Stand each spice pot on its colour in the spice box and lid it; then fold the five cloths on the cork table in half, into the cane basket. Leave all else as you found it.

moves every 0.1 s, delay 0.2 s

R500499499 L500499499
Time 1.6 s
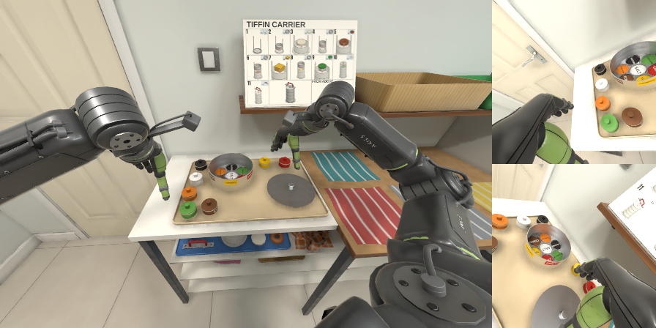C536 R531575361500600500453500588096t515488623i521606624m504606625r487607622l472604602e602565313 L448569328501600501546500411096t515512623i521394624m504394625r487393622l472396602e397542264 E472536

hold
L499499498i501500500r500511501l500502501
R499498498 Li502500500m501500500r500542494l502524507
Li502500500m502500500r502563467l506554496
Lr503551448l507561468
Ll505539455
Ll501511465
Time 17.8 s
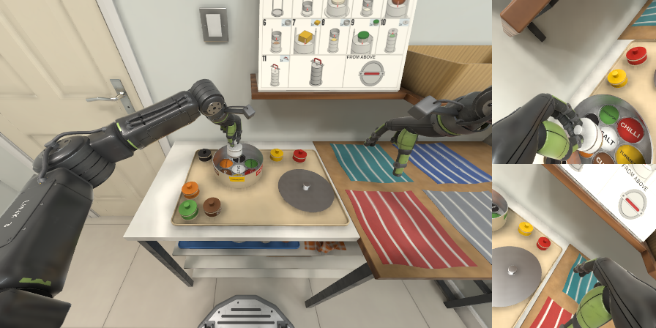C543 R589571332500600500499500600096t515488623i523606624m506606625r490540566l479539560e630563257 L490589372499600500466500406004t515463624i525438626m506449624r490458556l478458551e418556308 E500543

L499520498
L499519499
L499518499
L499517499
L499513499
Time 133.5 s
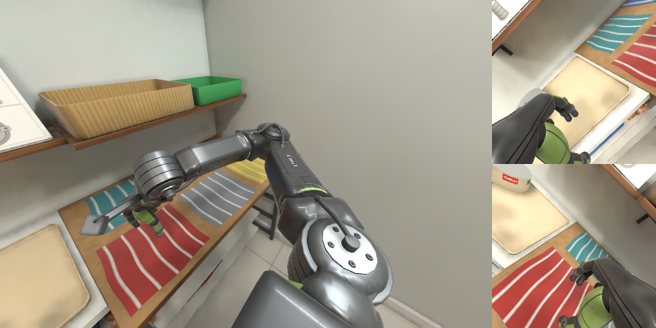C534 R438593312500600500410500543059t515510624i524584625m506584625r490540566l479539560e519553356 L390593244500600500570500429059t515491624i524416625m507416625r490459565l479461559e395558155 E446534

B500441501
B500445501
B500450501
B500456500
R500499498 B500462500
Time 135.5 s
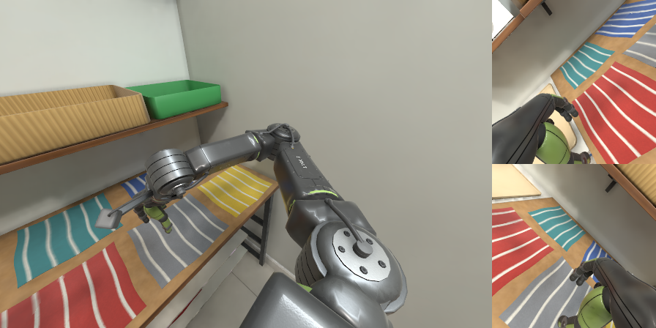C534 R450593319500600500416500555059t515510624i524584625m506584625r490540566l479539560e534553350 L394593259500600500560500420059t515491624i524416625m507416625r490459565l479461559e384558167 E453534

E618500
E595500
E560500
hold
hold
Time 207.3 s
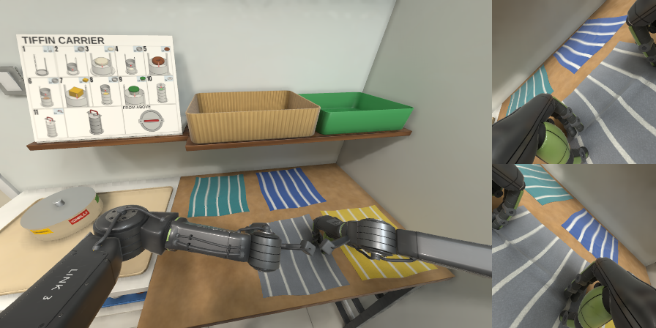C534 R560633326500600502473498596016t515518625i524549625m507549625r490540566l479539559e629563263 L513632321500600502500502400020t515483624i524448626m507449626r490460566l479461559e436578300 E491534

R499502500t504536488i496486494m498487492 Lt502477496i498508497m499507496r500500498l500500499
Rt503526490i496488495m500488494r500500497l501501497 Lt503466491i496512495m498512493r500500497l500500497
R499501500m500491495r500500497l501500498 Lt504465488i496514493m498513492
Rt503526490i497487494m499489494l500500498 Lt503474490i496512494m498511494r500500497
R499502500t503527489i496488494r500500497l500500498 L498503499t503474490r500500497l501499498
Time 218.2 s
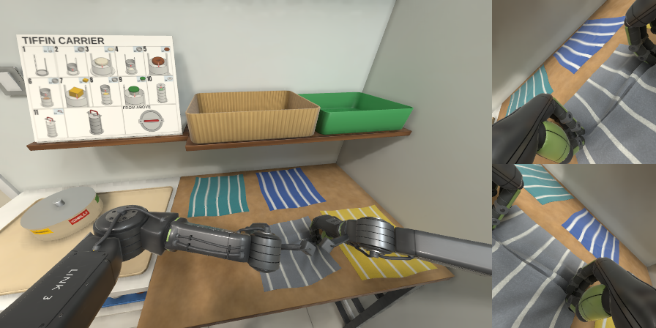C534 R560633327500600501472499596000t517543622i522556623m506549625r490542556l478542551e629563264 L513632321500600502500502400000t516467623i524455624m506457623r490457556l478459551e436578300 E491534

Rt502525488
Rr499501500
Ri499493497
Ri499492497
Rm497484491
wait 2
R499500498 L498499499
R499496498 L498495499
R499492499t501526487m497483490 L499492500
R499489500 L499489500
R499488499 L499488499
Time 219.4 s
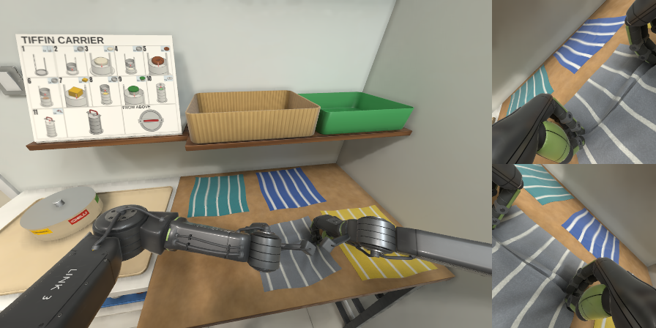C534 R559632326500600500472500596000t518543623i522556623m507549626r490543556l478542551e629562262 L513631321500600502500502400000t517467623i524454624m506457623r490457556l478459551e436577300 E491534

R499487499 L499487499
R499486499i499491497 L499487499
R498486499 L499487499
R497486499 L498486500
R497486500 L497485500e497489502
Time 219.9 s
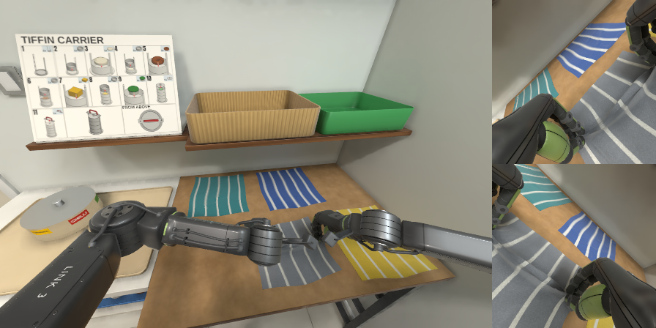C534 R559626326500600500472500596000t518544623i522556623m506548626r490543556l478542551e630561261 L513625321500600502500502400000t517467623i524454624m506457623r490457556l478459551e435575301 E491534

R497485500t501526487 L496485500
R496484500 L496484500
R496484500 L496485500
R495484500 L496484500
R496484499 L496484500
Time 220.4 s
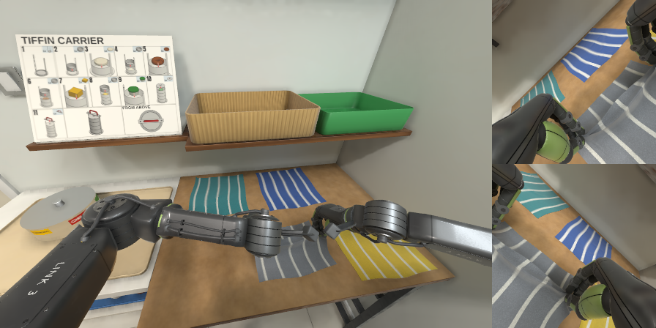C534 R558618326500600500472500596000t518544623i523556624m506548626r490543556l478542551e629560262 L511617321500600502500502400000t517467623i524454624m506457623r490457556l478459551e434570301 E491534

R496484500 L496485500
R496485500 L496485499
R496485499 L496485500
R497485499 L496486500
R497486500 L497487499
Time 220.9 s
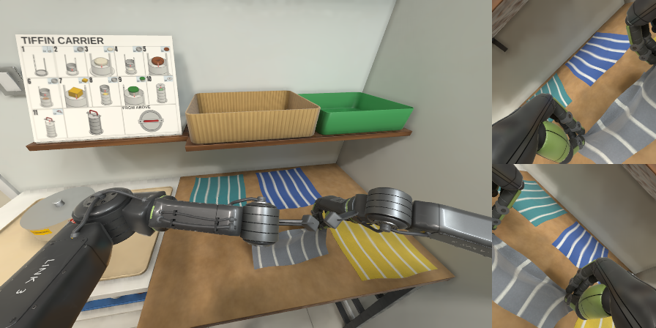C534 R556610327500600500472500596000t518544623i523556624m506547626r490543556l478542551e629560263 L510609322500600502500502400000t517467623i524454624m506457623r490457556l478459551e432566302 E491534

R497487500 L497487500
R497488500 L497488500e497490501
R497488499e499498502 L497489500e498487501
R497488499t501518490m499496498 L497489499e499488500
R497489500i498488495 L497488500
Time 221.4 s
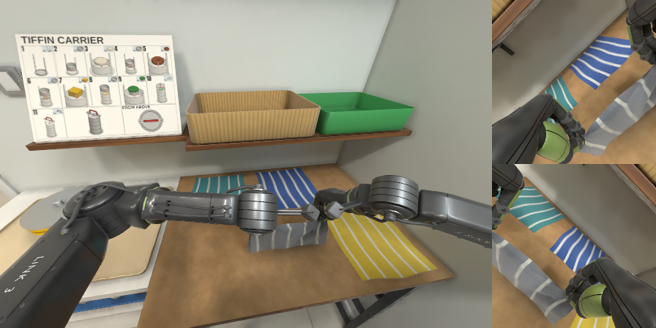C534 R555603327500600500472500596000t517551620i523558624m505536619r490543556l478542551e629558265 L508602322500600502500502400000t517467623i524454624m506457623r490457556l478459551e431560302 E491534

R497492499e500500501 L497492500e498487500
Re501504500 L498495499e499489499
Rm500501498
hold
Ri498489496r500500499
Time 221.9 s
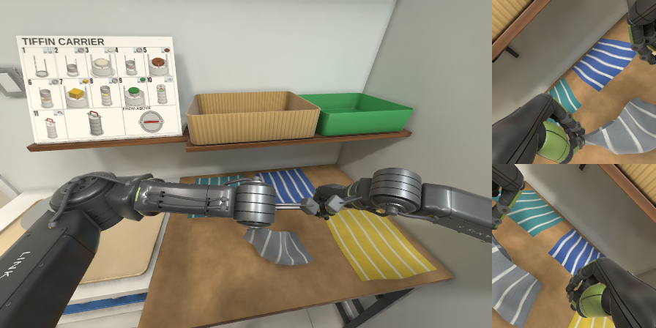C534 R554600327500600500472500596000t517551621i523558624m505536620r490543556l478542551e628559266 L507599322500600502500502400000t517467623i524454624m506457623r490457556l478459551e430557302 E491534

Rt500508495i499493498m500504502r500501498l500501499
Rt499500499i500497499m501507504l500501498 L499499499
Rt498491502i501501500m501510505r500501498
Rt498491503i501502501m501510505r500499501l500499501
Rr500498503l501499503
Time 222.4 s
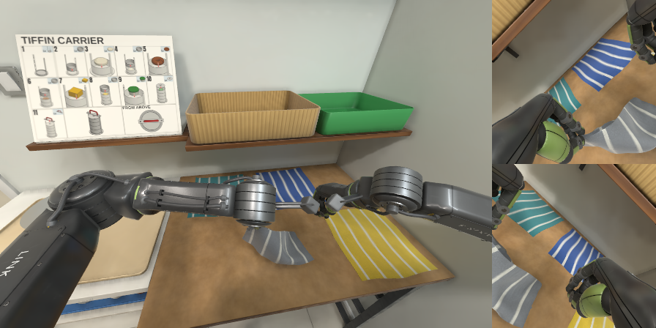C534 R554600327500600500472500596000t517551620i523559625m505540620r490544555l478543549e628559266 L507599322500600502500502400000t517467623i524454624m506457623r490457556l478459551e430556302 E491534

Rm500505503r500498504l501498504
Rt497494502i500495500m500506503r500497510l501497509
Rt497489502i500499500m500513503r500498506l501498506 Lt502474490i495512494
Rt497475502i500512500m500525503 L498500496t501477491i495511495m498509495
Rt498472501i499516500m500529502r500500502l500500502 L496500493t501479492i496510495m499508495
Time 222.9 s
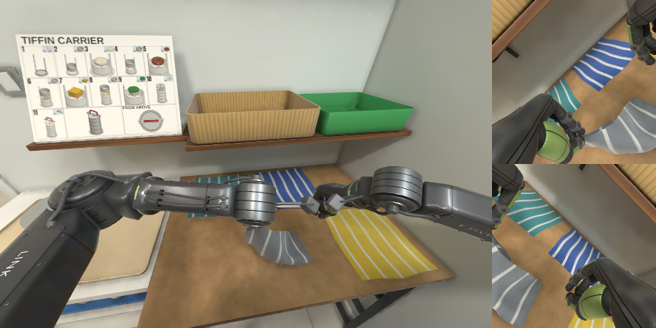C534 R554600327500600500472500596000t517545622i524559626m505547623r490540562l479539556e628559266 L507599322500600502500502400000t517466623i524454624m506457623r490457556l478459551e430556302 E491534

Ri500516500m500519500l500500502 L495501492t501480493i495509496m499507496
Rt500490500r500500502 L495501492t501481494i495508497e498493499
Rt500497500 L494501491t501482494m500506496e496489499
L494500491t501483494e496492499
Rt500501500m501500500 L495501491t501484494e498494499
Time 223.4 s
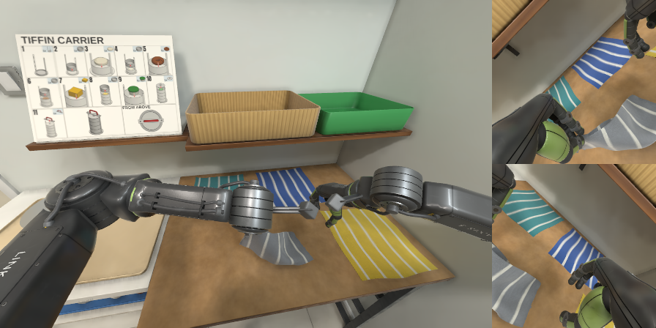C534 R554599327500600500472500596047t515515624i524577626m506577625r490540565l479539559e628558266 L506599319500600502500502400000t516466624i522453625m505457623r490457556l478459551e428554301 E491534

L495502491m501505497
L495501491
L494501490
L494503491
L494504493
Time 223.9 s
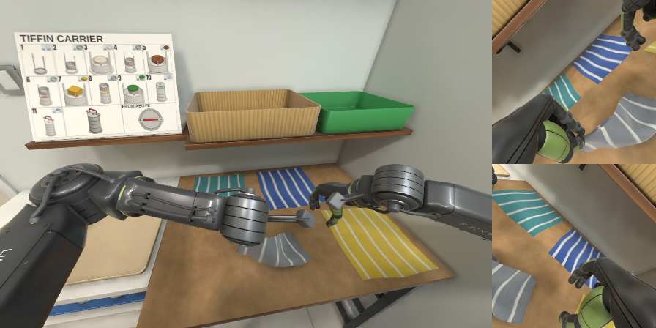C534 R554599327500600500472500596046t515516624i524578626m507577625r490540566l479539559e628558266 L503600314500600502500502400000t517466624i524454624m504458623r490457556l478459551e426553301 E491534

L494506495
L494507497
L494508499
L494510500i497508497
L494511502
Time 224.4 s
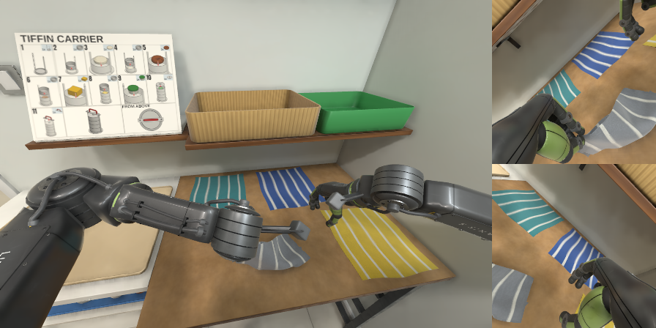C534 R554599327500600500472500596046t515516624i524578626m507577625r490540566l479539559e628558266 L500603312500600502500502400000t517466624i524454624m504458623r490457556l478459551e424555300 E491534

L494511502
L494511502t500485495
L494511502
L495511503
L495511504
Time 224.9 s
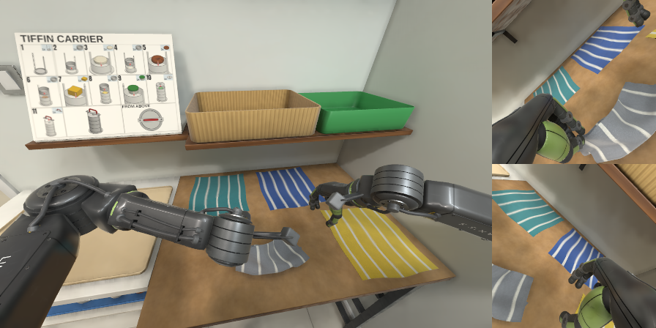C534 R554599327500600500472500596046t515516624i524578626m507577625r490540566l479539559e628558266 L497610313500600502500502400000t517466624i524454624m504458623r490457556l478459551e421559299 E491534

L494510505
L494510506
L495510506m501504498
L496509506
L496509507
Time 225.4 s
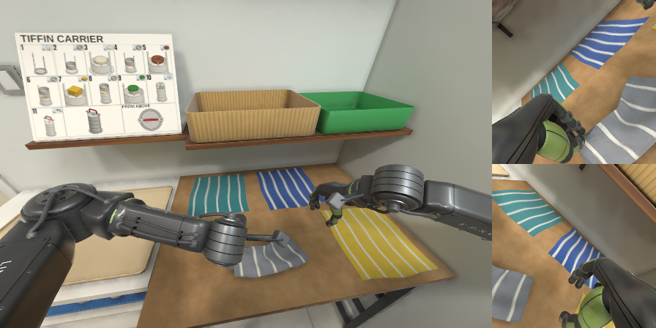C534 R555599327500600500472500596046t515516624i524578626m507577625r490540566l479539559e628558266 L495616317500600502500502400000t517466624i524454624m504458623r490457556l478459551e418563298 E491534

L495509507
L495509506
L495508506
L496508506
L496507506
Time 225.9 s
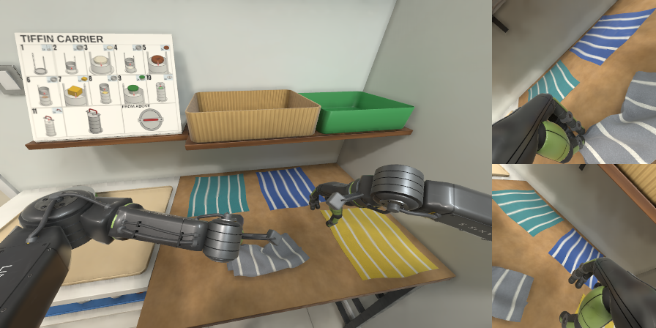C534 R555599327500600500472500596046t515516624i524578626m507577625r490540566l479539559e628558266 L493622321500600502500502400000t517466624i524454624m504458623r490457556l478459551e415566297 E491534

L496506507
L496506507
L496505507
L496504507
L496504506
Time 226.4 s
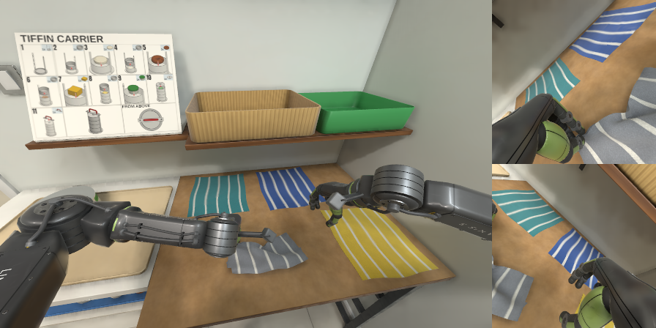C534 R555599327500600500472500596046t515516624i524578626m507577625r490540566l479539559e628558266 L491626325500600502500502400000t517466624i524454624m504458623r490457556l478459551e414568296 E491534

L496504506
L497503507
L497503506
L497504506
L496504506
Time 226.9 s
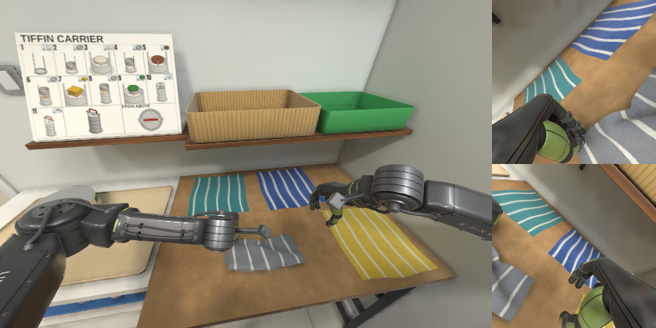C534 R555599327500600500472500596046t515516624i524578626m507577625r490540566l479539559e628558266 L489629329500600502500502400000t517466624i524454624m504458623r490457556l478459551e413569295 E491534

hold
hold
L499499500
hold
hold
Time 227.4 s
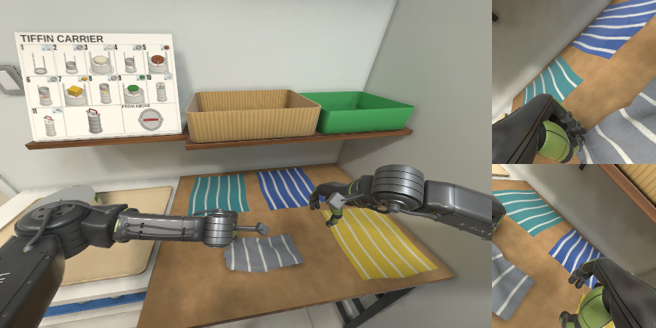C534 R555599327500600500472500596046t515516624i524578626m507577625r490540566l479539559e628558266 L488630331500600502500502400000t517466624i524454624m504458623r490457556l478459551e412570295 E491534

hold
hold
R500499498
hold
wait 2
L500494499
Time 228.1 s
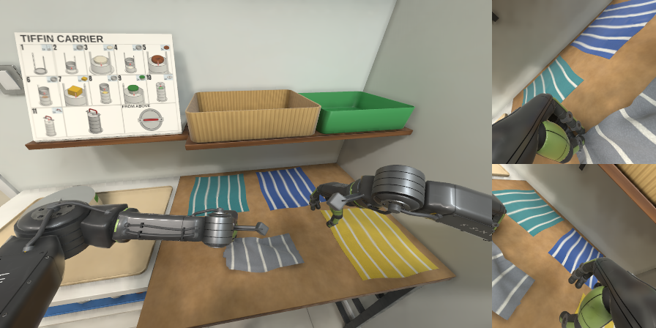C534 R555599327500600500472500596046t515516624i524578626m507577625r490540566l479539559e628558266 L488630332500600502500502400000t517466624i524454624m504458623r490457556l478459551e412570295 E491534

L501490498
L501488498
L500487499
L500486499
L500486498
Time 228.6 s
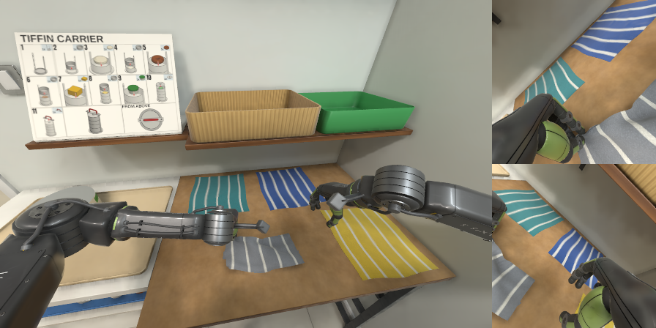C534 R555599327500600500472500596046t515516624i524578626m507577625r490540566l479539559e628558266 L489626331500600502500502400000t517466624i524454624m504458623r490457556l478459551e412567295 E491534

L501485498
L501484499
L501484498e500489501
L500483498e501488501
L500482499e500488501
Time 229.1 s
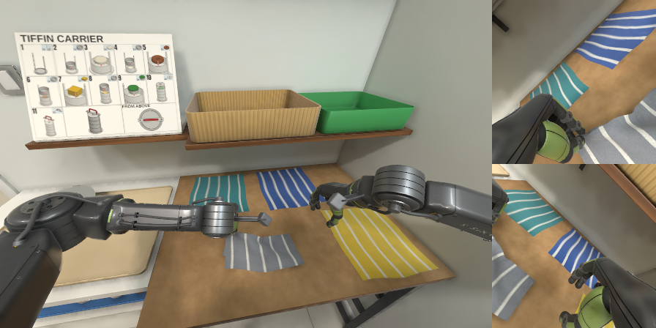C534 R555599327500600500472500596046t515516624i524578626m507577625r490540566l479539559e628558266 L489619331500600502500502400000t517466624i524454624m504458623r490457556l478459551e412563296 E491534

L501483498
L501481498
R499498499 L501482498
L500483498
L501484499
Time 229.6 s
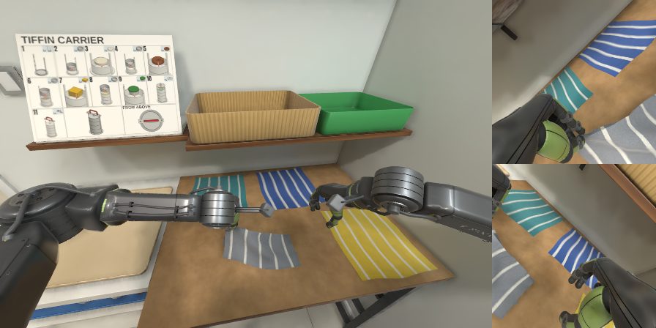C534 R555600327500600500472500596046t515516624i524578626m507577625r490540566l479539559e628559266 L490610330500600502500502400000t517466624i524454624m504458623r490457556l478459551e413558296 E491534

L501485499
L500485498
L500486498
L500488498
L500488499
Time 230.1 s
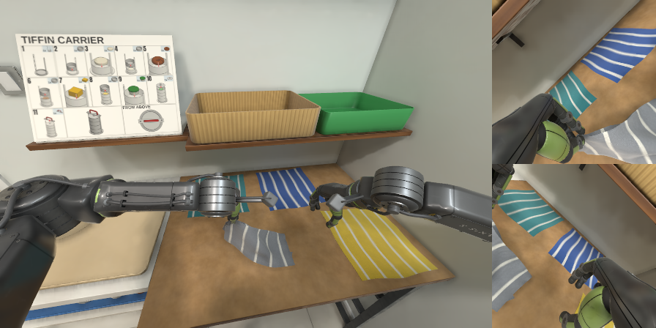C534 R555600327500600500472500596046t515516624i524578626m507577625r490540566l479539559e628559266 L491601330500600502500502400000t517466624i524454624m504458623r490457556l478459551e413554296 E491534

L500489499
L500493499
hold
hold
hold
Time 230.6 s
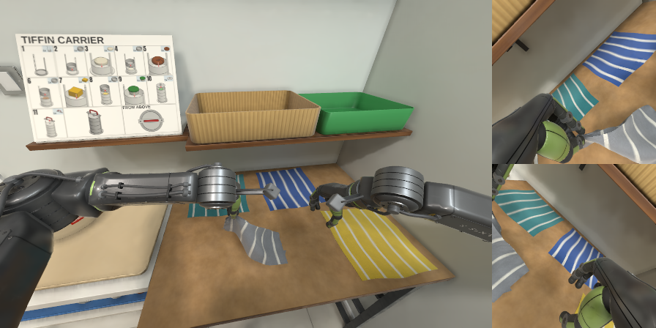C534 R555600327500600500472500596046t515516624i524578626m507577625r490540566l479539559e628559266 L491597330500600502500502400000t517466624i524454624m504458623r490457556l478459551e414552297 E491534

hold
hold
hold
hold
hold
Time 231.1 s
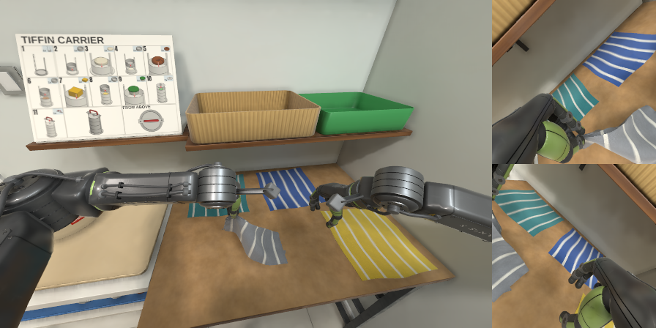C534 R555600327500600500472500596046t515516624i524578626m507577625r490540566l479539559e628559266 L491597330500600502500502400000t517466624i524454624m504458623r490457556l478459551e414552296 E491534

hold
hold
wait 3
L501494498
L503489497e504491501
L504486497
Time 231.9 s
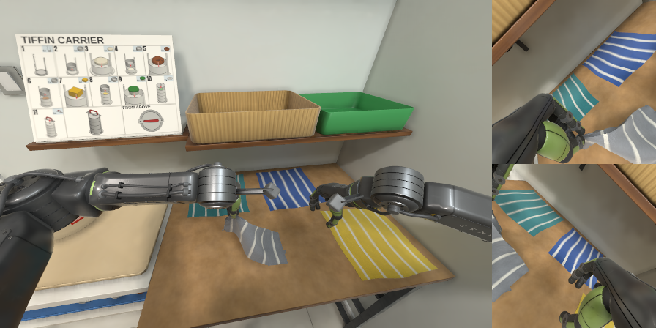C534 R555600327500600500472500596046t515516624i524578626m507577625r490540566l479539559e628559266 L491597330500600502500502400000t517466624i524454624m504458623r490457556l478459551e414552297 E491534

L504486498
L505486498
L505484497
L505482497
L506482496
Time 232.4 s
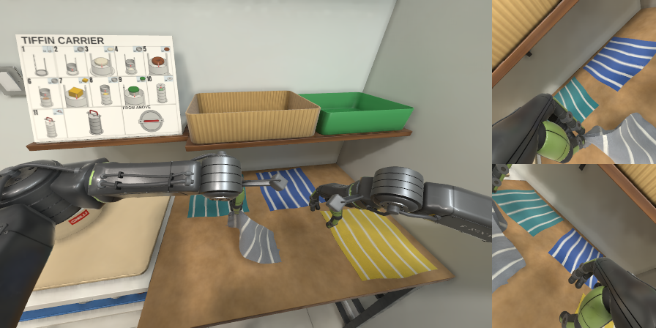C534 R555600327500600500472500596046t515516624i524578626m507577625r490540566l479539559e628559265 L494589329500600502500502400000t517466624i524454624m504458623r490457556l478459551e417547297 E491534

L507482496
L506481496
L506481497
L506482497
L505483497
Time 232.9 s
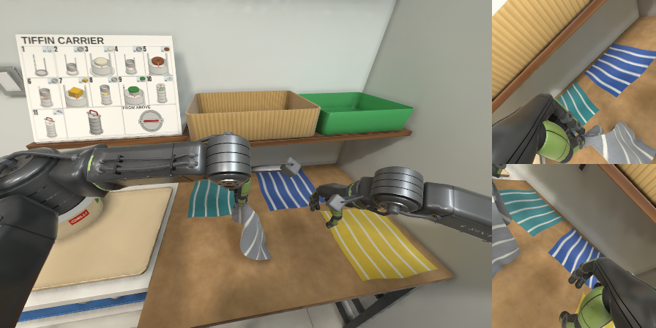C534 R555600327500600500472500596046t515516624i524578626m507577625r490540566l479539559e628559266 L499579327500600502500502400000t517466624i524454624m504458623r490457556l478459551e421542298 E491534

L505484497e507488499
L505485497e506485498
L504486497e506484497
L504487497e505484496
L503489497e505486496
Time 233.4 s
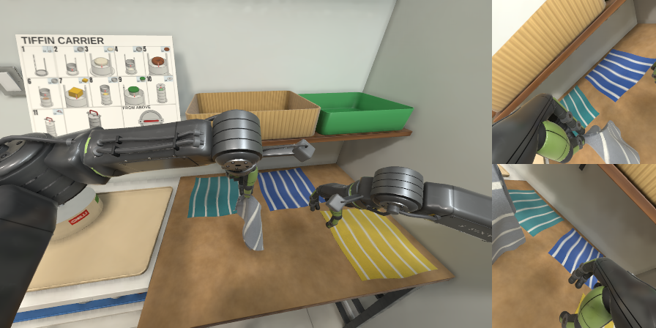C534 R555600327500600500472500596046t515516624i524578626m507577625r490540566l479539559e628559266 L501572326500600502500502400000t517466624i524454624m504458623r490457556l478459551e424535297 E491534

L501492498
hold
hold
hold
hold
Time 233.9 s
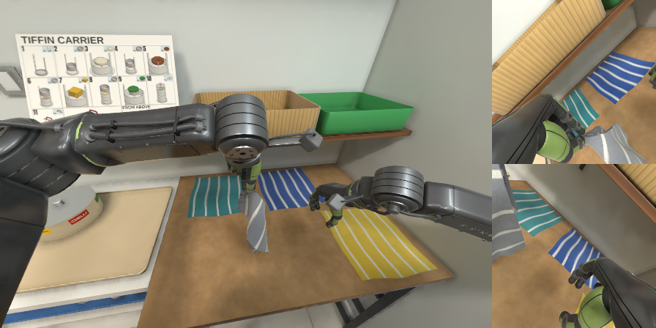C534 R555599327500600500472500596046t515516624i524578626m507577625r490540566l479539559e628559266 L502568326500600502500502400000t517466624i524454624m504458623r490457556l478459551e425531296 E491534

hold
hold
hold
hold
hold
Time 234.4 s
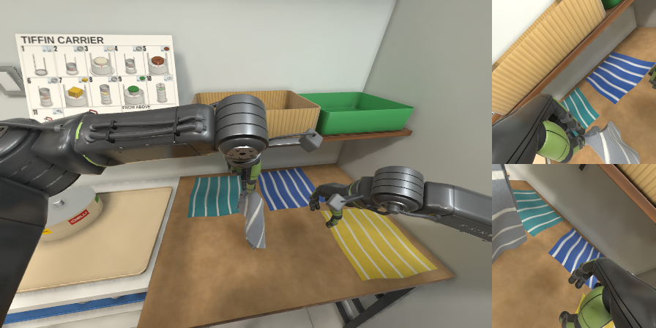C534 R555599327500600500472500596046t515516624i524578626m507577625r490540566l479539559e628559266 L502568326500600502500502400000t517466624i524454624m504458623r490457556l478459551e425531296 E491534

hold
hold
hold
hold
hold
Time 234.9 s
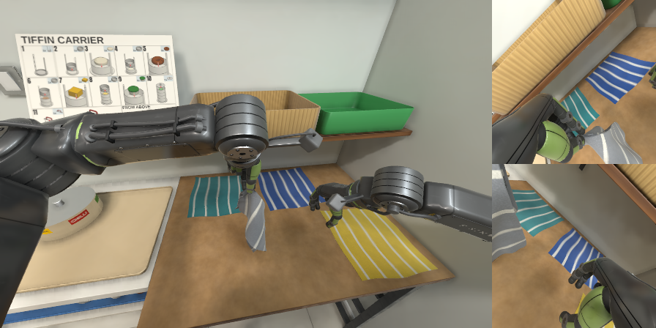C534 R555599327500600500472500596046t515516624i524578626m507577625r490540566l479539559e628559266 L502568326500600502500502400000t517466624i524454624m504458623r490457556l478459551e425531296 E491534

hold
hold
hold
hold
hold
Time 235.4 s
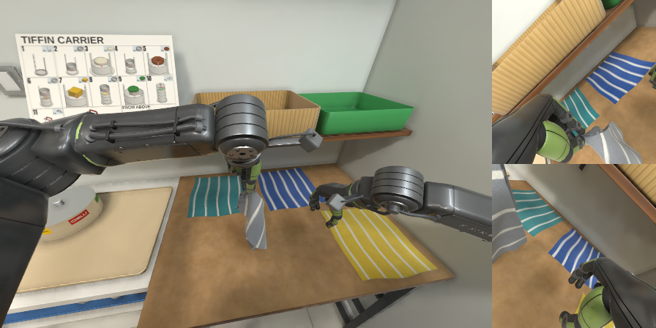C534 R555599327500600500472500596046t515516624i524578626m507577625r490540566l479539559e628559266 L502568326500600502500502400000t517466624i524454624m504458623r490457556l478459551e425531296 E491534

hold
hold
hold
hold
hold
hold
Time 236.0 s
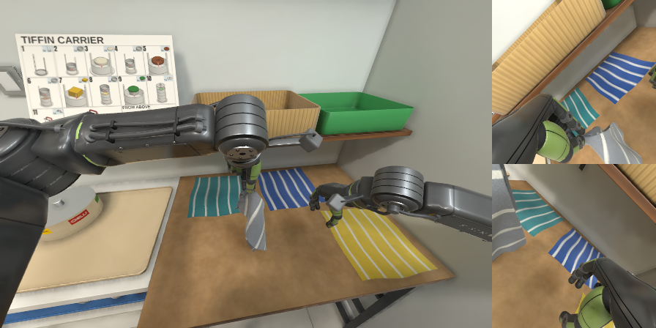C534 R555599327500600500472500596046t515516624i524578626m507577625r490540566l479539559e628559266 L502568326500600502500502400000t517466624i524454624m504458623r490457556l478459551e425531296 E491534

hold
hold
hold
hold
hold
hold
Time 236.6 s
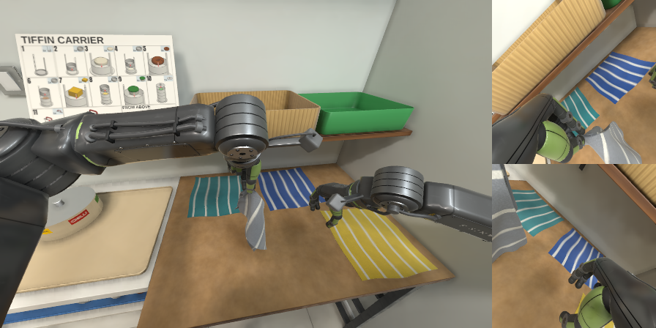C534 R555599327500600500472500596046t515516624i524578626m507577625r490540566l479539559e628559266 L502568326500600502500502400000t517466624i524454624m504458623r490457556l478459551e425531296 E491534

hold
R497499499500500502500m500501500 L498499499500503500500
R495500499499500504500t500499500i499501499 L497499499500506500500
R495500498498500505500 L497498498500507500500
R495500498499499505500t500498500i500502499m500502500 L497498498500507499500
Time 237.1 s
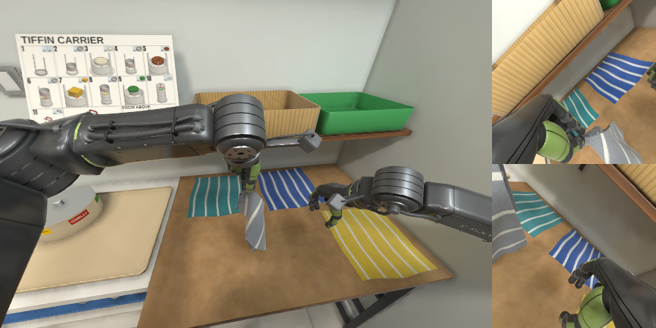C534 R554600327497600500472500596047t515516624i524578626m507578625r490540566l479539559e628559265 L502568326500600502495502400000t517466624i524454624m504458623r490457556l478459551e424532296 E491534

R494500499499499505500i500501500 L497499498500507499500
R494500499498500505500t500498500i500502500m500502500 L496499499500508500500
R494500498498500505500 L496498499500508500500
R494501498499499506500t500498500i500502500m500502500 L496498498500509500500
R494501498499499506500 L496498498500509500500
